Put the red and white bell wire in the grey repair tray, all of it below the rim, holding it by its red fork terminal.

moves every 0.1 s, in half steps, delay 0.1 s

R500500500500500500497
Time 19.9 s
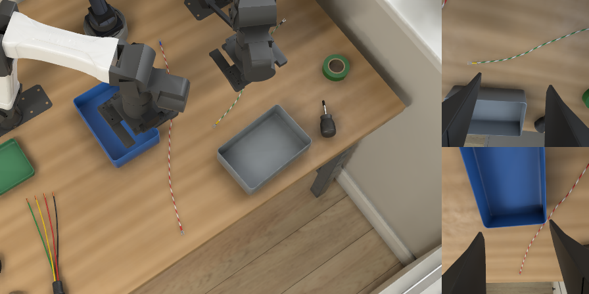C570 R459809386498600501582501557075 L514809415499600502582499557075

R502502493 L503500503
R507506484497504500492 L508500509
R520512464496508498500 L517500525
R532520441492512496490 L527498540
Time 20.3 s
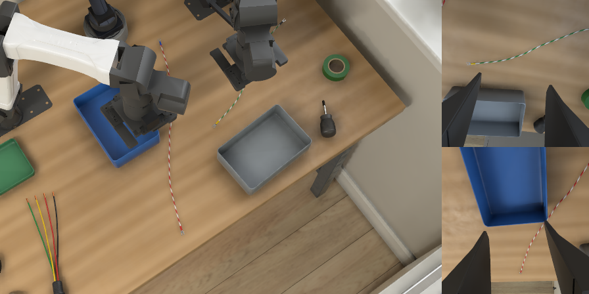C570 R460810384498600500583501556064 L515809416499600502582499557075

R541528421489514496500 L536498551
R546534414488516494490 L541498557
R547536408488518494500 L542498559
R545536405488518494492 L537498552
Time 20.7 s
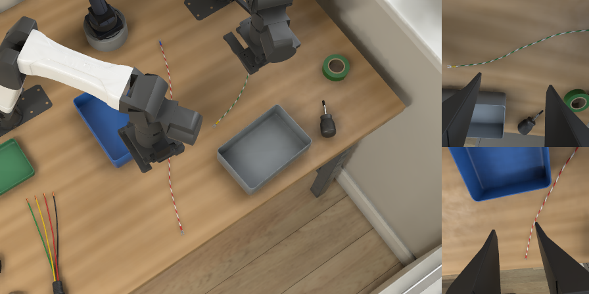C570 R468816369501600493588502547044 L522808427500600502582499557075

R543536404488516494500 L530500540
R545538405489516496494 L521500529
R543542407489518496500 L511500517
R541548408489518496497
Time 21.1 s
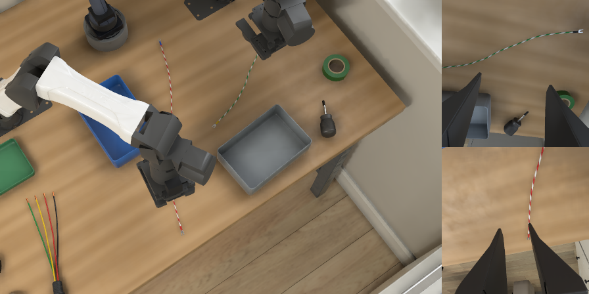C570 R477823350504599485593502536030 L528808434500600502582499557075

R535550418490516498500 L501500504
R530548432490512498500
R522538451493508498500
R515526468496506498500
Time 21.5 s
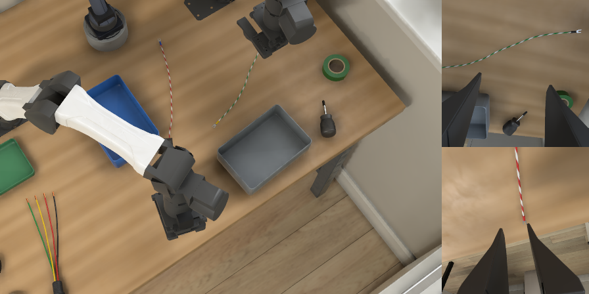C570 R484832335505597477596502527027 L528808434499600502582499557075

R508514481
R502508490
hold
hold
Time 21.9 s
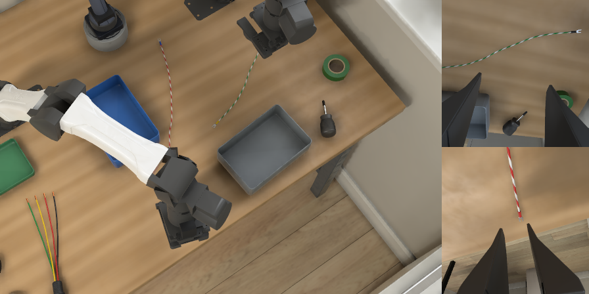C570 R485834332505597476597501525027 L528808434499600502582499557075

R502514493498502501500
R504526489498504501500
R506538485
R506544488501504502500
R504542492
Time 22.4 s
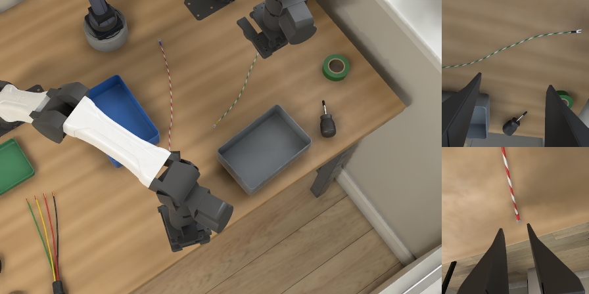C570 R486838331505597476597501524027 L528808434499600502582499557075

R499538496
R499530498
R497526500
R496528498501502502473
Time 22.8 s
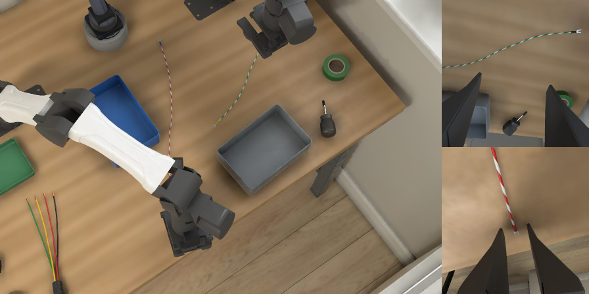C570 R487843330505597476597501523027 L528808434499600502582499557075

hold
hold
hold
hold
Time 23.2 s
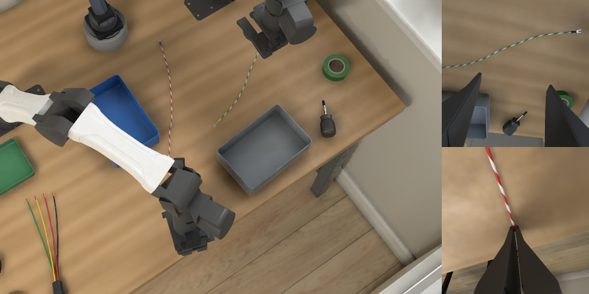C570 R488843330507597476597499523003 L528808434499600502582499557075

hold
R487504506498500507500
R489478512494496505500
R494446518488492502500
R506414526482488497500
R517386530475482492500
